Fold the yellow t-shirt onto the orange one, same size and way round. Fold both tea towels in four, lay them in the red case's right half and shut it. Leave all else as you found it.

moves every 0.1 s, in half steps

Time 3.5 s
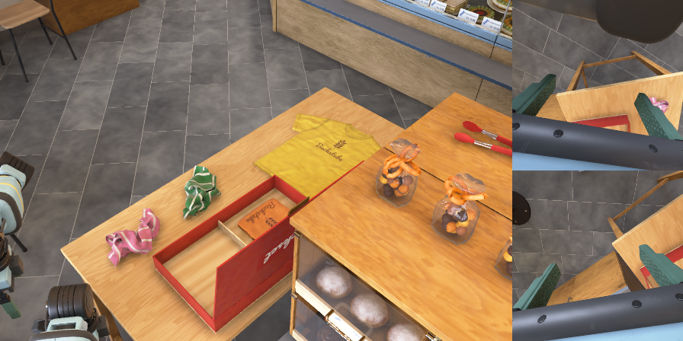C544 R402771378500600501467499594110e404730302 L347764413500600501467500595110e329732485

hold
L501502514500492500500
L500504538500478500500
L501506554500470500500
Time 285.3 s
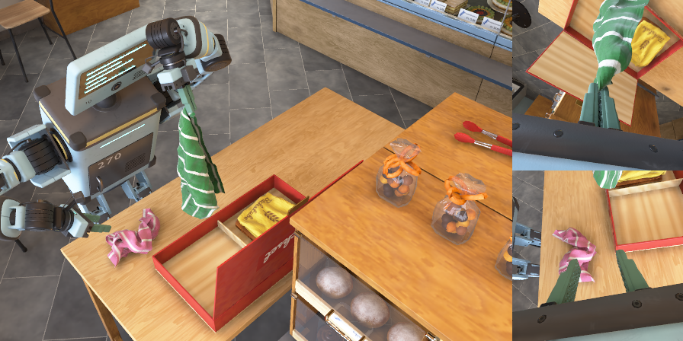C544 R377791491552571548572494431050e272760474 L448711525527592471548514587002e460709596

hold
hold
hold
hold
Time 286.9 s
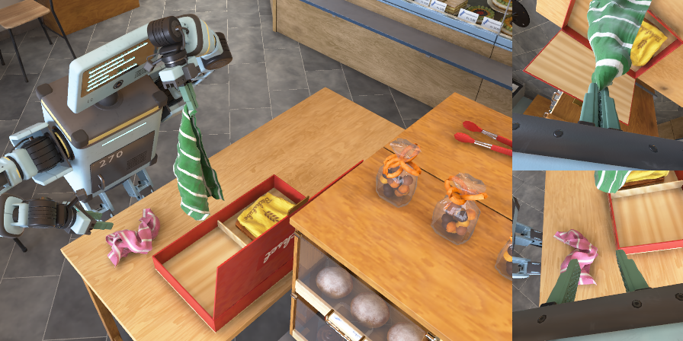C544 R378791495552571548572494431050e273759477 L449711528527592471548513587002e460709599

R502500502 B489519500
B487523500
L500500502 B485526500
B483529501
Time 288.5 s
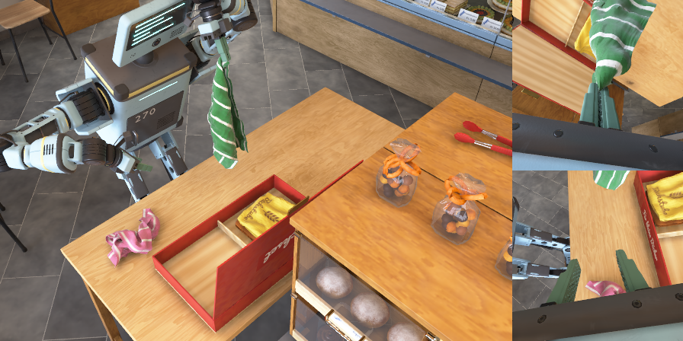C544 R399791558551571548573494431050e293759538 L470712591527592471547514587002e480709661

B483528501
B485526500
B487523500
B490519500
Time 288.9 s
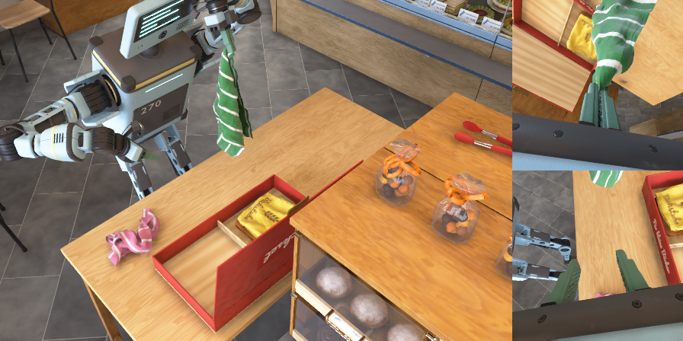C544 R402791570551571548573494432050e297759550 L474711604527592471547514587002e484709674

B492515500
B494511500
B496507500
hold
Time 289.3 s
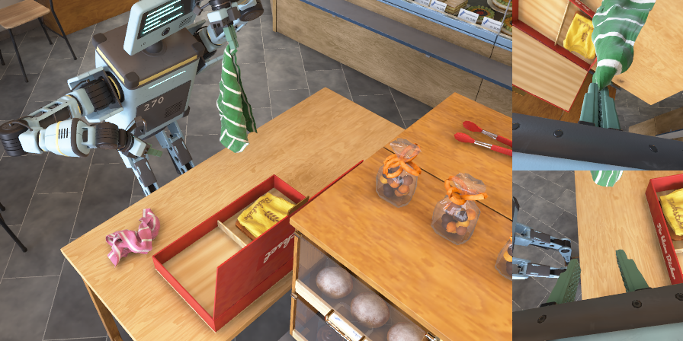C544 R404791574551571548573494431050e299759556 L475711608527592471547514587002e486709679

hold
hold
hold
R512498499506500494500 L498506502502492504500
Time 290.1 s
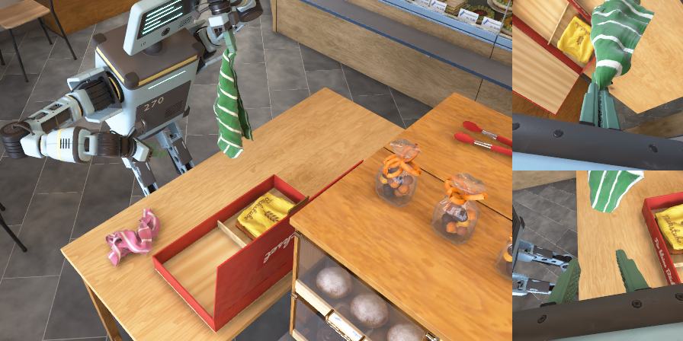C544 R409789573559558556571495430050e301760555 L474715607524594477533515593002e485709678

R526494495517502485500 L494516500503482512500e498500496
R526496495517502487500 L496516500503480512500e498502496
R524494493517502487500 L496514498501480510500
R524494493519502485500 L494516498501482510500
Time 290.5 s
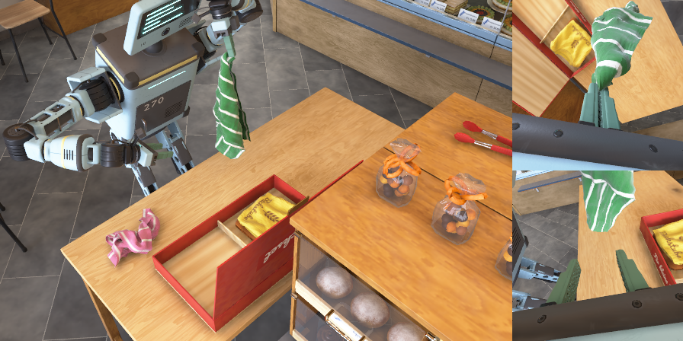C544 R415788572565544562570497429050e303761553 L473718607520596481518515597002e485710678

R524492495517502485500 L494516500503482510500
R524494493517504485500 L494516500503480510500
R524494493517502485500 L494514498503480510500
R524494493517502485500 L494516498503482510500
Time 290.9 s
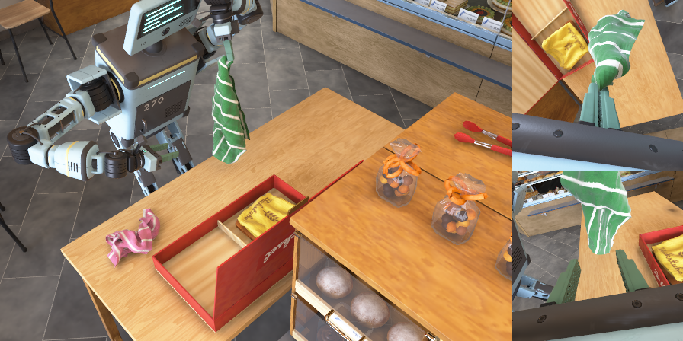C544 R420787571570528566569499427050e306764551 L472722607515598486503514599002e485711676

R522494495517502487500 L494514498503482510500
R514496497510502493500 L496508498
hold
hold
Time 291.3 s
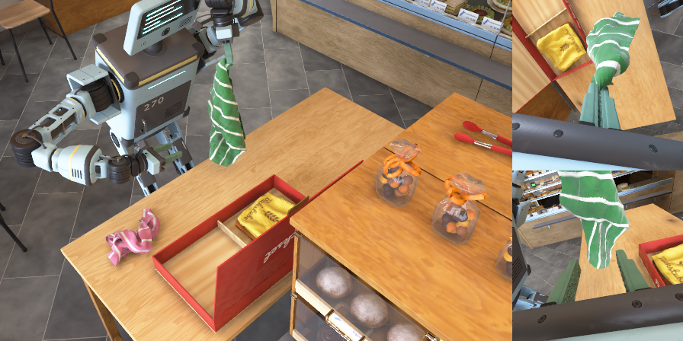C544 R423786570572521566568500427050e309765550 L471723606512599488496513599002e486712675

hold
hold
hold
hold
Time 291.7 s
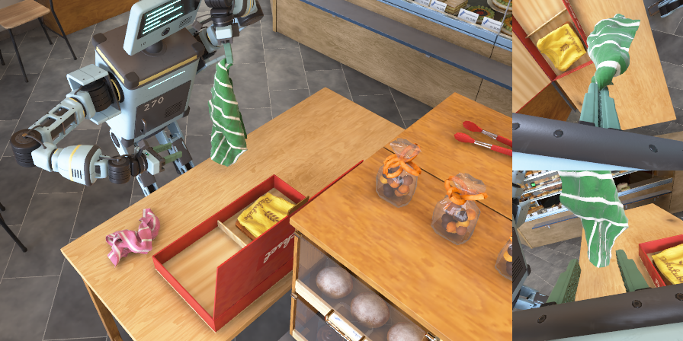C544 R423786570572521566568500427050e309765550 L471723606512599488496513599002e486712675

hold
hold
hold
hold
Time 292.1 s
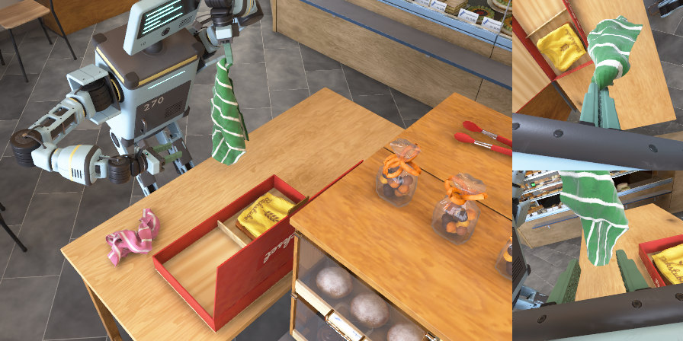C544 R423786570572521566568500427050e308765550 L471723606512599488496513599002e486712675

hold
hold
hold
hold
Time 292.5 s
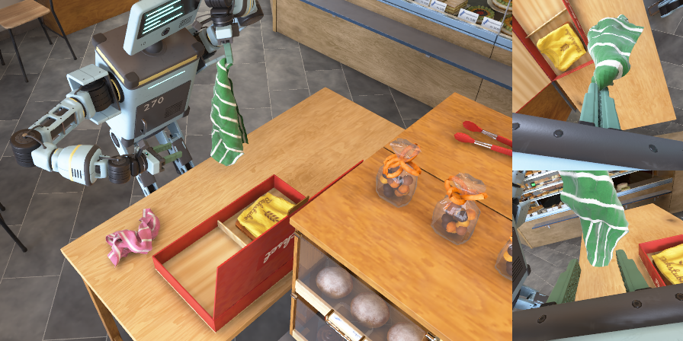C544 R423786570572521566568500427050e308765550 L471723606512599488496513599002e486712675

hold
hold
R500496500500504500500 L504500498498490502500
R498492498500506498500 L506502496498482504500
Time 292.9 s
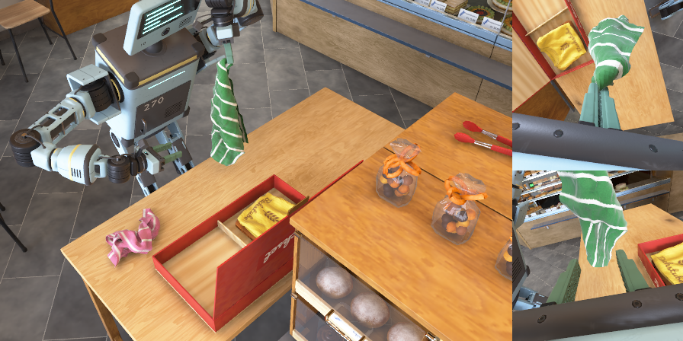C544 R423785570573521565566500425050e308765550 L472723606512598487492514599002e486712675

R496490498500508498500 L508502496498482504500
R498490498500508500500 L508500496498482502500
R498488498500508500500 L508500496498480502500
R498490498502508498500 L508500496498480502500
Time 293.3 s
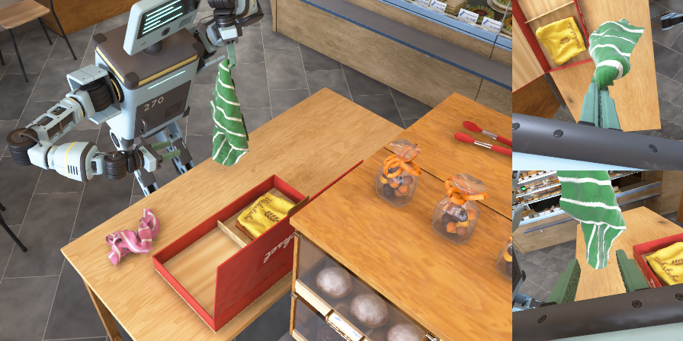C544 R422783569577520561562500421050e305765552 L473724605512599487477515596002e486712675

R498492498502508498500 L508502496498482502500e496494504
R496492498500508500500 L508502496498482502500
R496490498500510500500 L508500496498480504500
R498490498500510500500 L508500494498480504500
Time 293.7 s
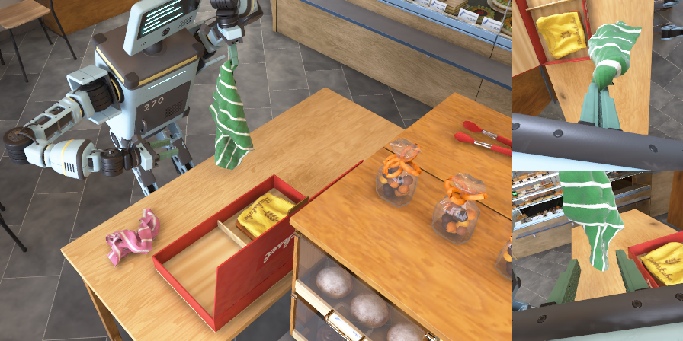C544 R422781569581519555556500417050e302766554 L475724604511599487464516592002e485711675

R498490498500508500500 L508502494498480502500
R498490498500508498500 L508502496498480502500
R496490498500508498500 L508500496498482502500
R496490498500508500500 L508500496498482502500
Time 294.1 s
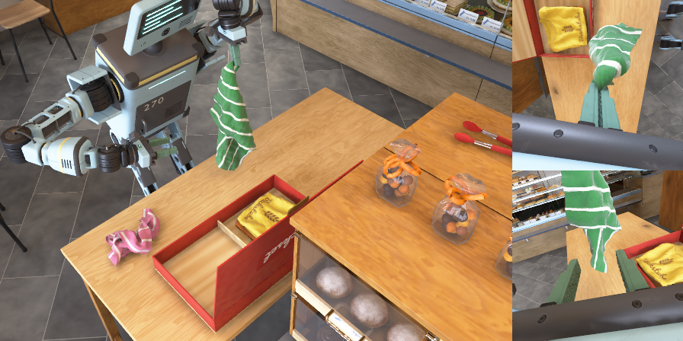C544 R421779569584519551552500415050e299766555 L477724604512599488452516586002e485711675

R496490498500508500500 L508500496498480502500
R498490498502508498500 L508500496496480504500
R498490498502508498500 L508500494496482504500
R498492498500508500500 L508502496498482502500
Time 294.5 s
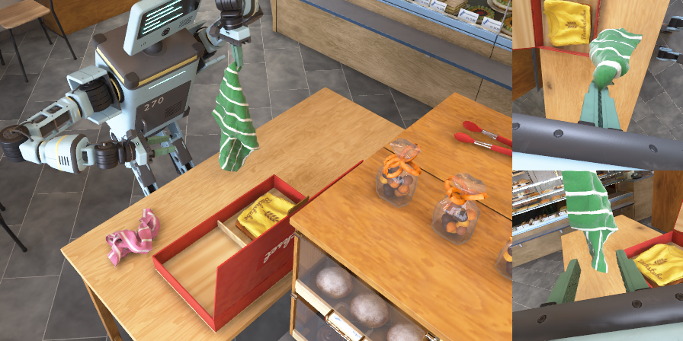C544 R420777568587518545546500411050e297766557 L479724602511598487439517577002e485711675

R496492498500508500500 L508502496498480502500
R496490496500510500500 L508500496498480502500
R498490498500510500500 L508500496498480502500
R498490498500508498500 L508502496498482502500
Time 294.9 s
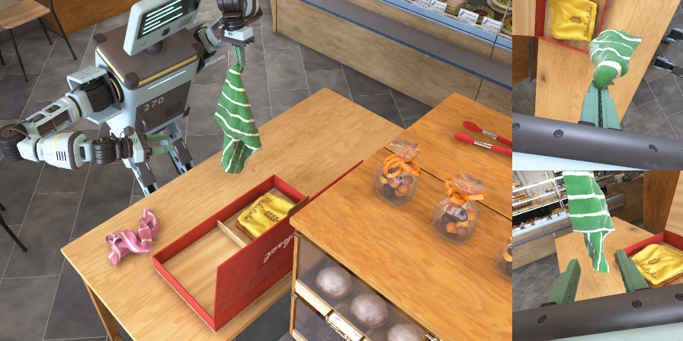C544 R420775568590518539540500408050e294766559 L480724602512598487428518567002e485711674

R496490498500508498500 L508502494498482504500
R496490498500508500500 L508500496498482504500
L504500498500488502500
hold
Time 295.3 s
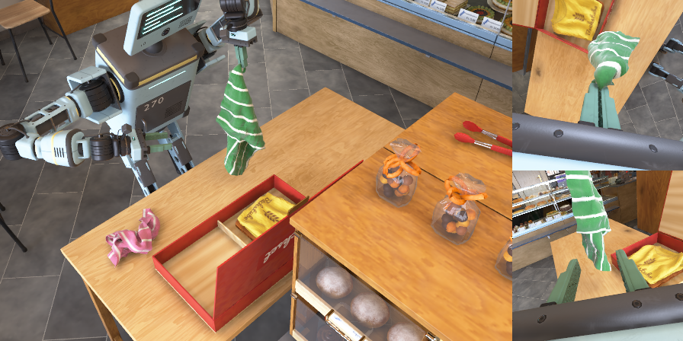C544 R419773567592517535536500407050e293767560 L482725601511599487421517559002e484712674

hold
hold
hold
hold
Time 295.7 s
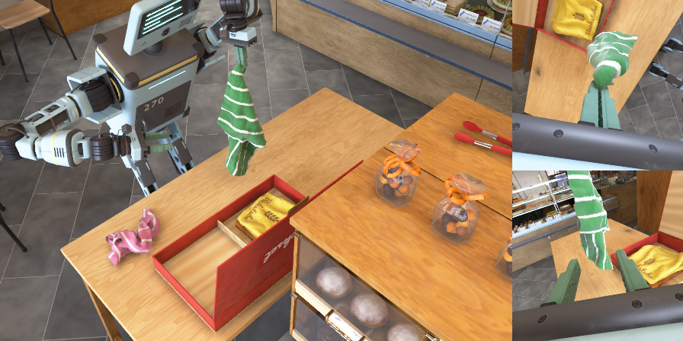C544 R419773567592517535536500407050e293767560 L482725601511599487421517559002e484712673

hold
hold
hold
hold
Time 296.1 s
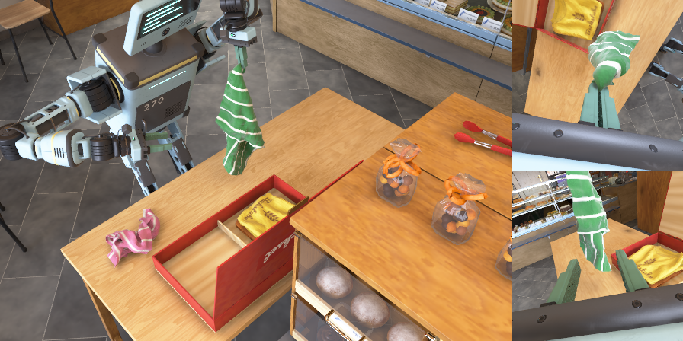C544 R419773567592517535536500407050e293767560 L482725601511599487421517559002e484712673

hold
hold
hold
hold
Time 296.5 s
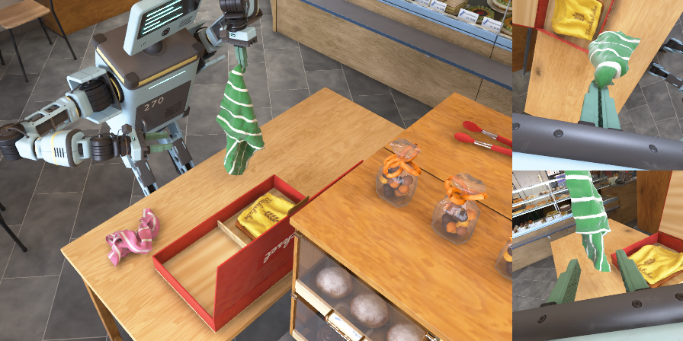C544 R419773567592517535536500407050e293767560 L482725601511599487421517559002e484712673

hold
hold
hold
hold
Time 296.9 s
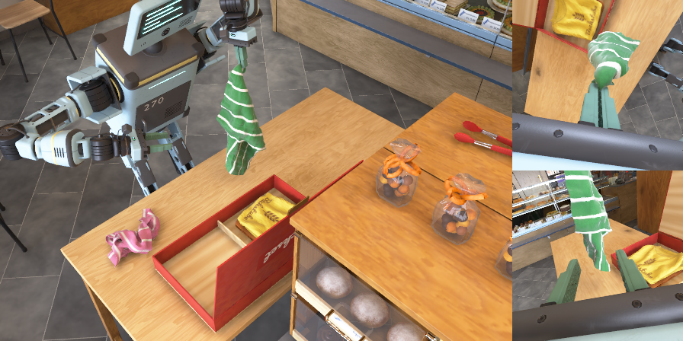C544 R419773567592517535536500407050e293767560 L482725601511599487421517559002e484712673

R514502507500502500500 L506500502498496500500
R527504516500504500497 L514500505498492500500
R535504522 L518502507498490502500e505496510
R535504522500504498500e527486479 L518502507500490502500
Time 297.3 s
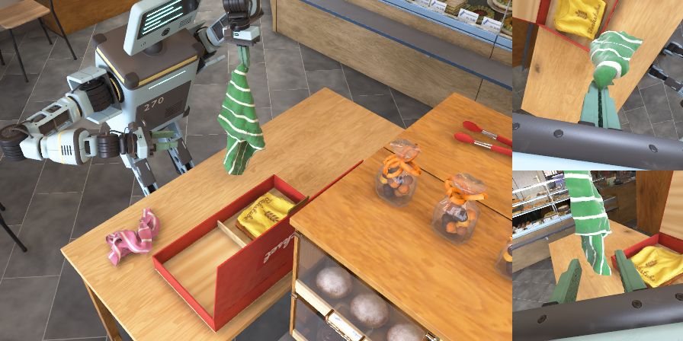C544 R425774570593517534534500406047e296765557 L484725602511598487418517554002e485712675

R533504520500504498500e527482481 L516500505500490502500
R531504520500504500500 L514500505498490500500
R531506518500504500500 L516502505498490500500
R533506520500504500500 L516502507498490502500
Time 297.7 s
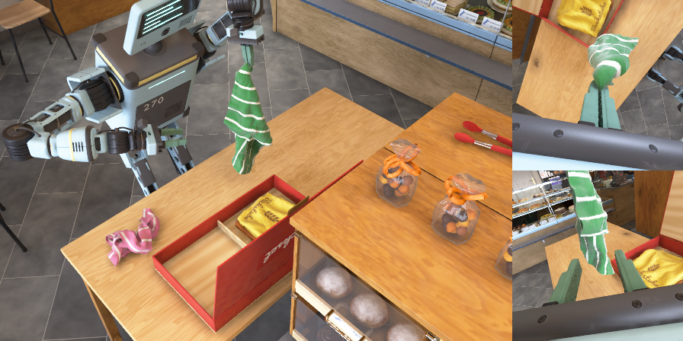C544 R432775575594516531531500405047e302762554 L488725603512598487414517548002e487711676

R533506520500504500500 L516502507500490502500
R533504520500504500497 L516502507500492500500
R531504518500504500500 L516502505498492500500
R531504520500504498500 L516500505498490502500
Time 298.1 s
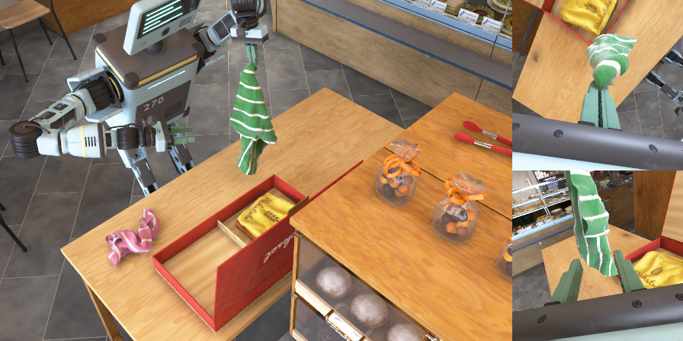C544 R439776579595516528528500404044e311756550 L491725605512598487411517542002e488712678

R533504520 L516500507500490502500
R533506520500504500500 L516502507500490502500
R533504520500504500500 L516502505498490500500
R531504520500504500500 L514502505498490500500
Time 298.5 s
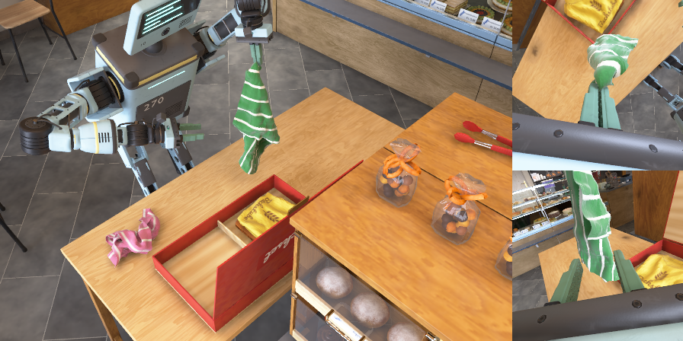C544 R446777584595515526526500403044e321751548 L494726606512598487408516535002e489712679

R531504520500508500500 L514500505498492502500
R531502520500512500500 L514500505500492502500
R531500520500512500500 L516502507500492502500
R531502520500512498500 L514502507500490500500
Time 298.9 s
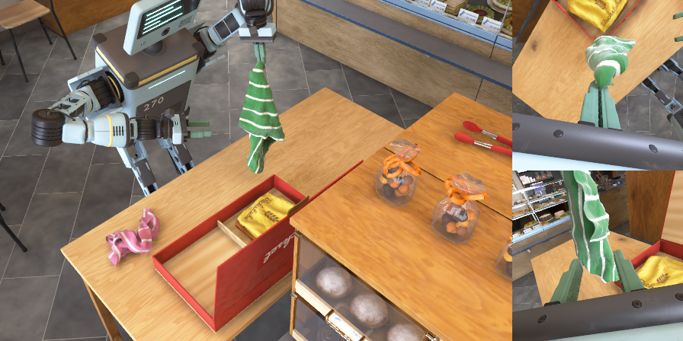C544 R453777588597515518518500402044e332742547 L498726607512598487406515529002e490713680

R529502518500512498500 L514500505498490500500
R527502520500512500500 L512500505498492500500
R529500520500514500500 L514500505498492502500
R531502522500514500500 L514502507500492502500
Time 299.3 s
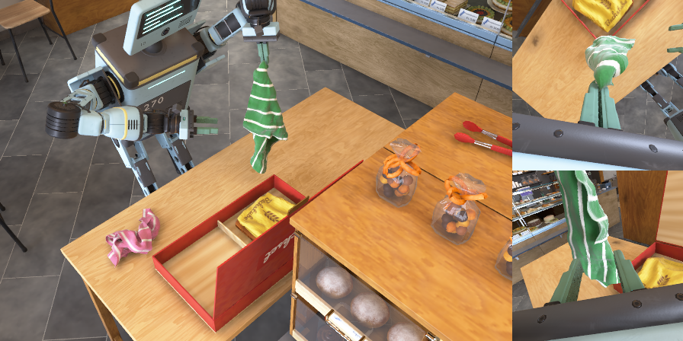C544 R459778592599515509509500400044e345736549 L500726608512598487404515523002e491713681

R531502520500512498500 L516502507500492502500
R529500520500512498500 L514502505498490500500
R529500520500512500500 L514500505498490500500
R527500520498512500500 L512500505500492502500
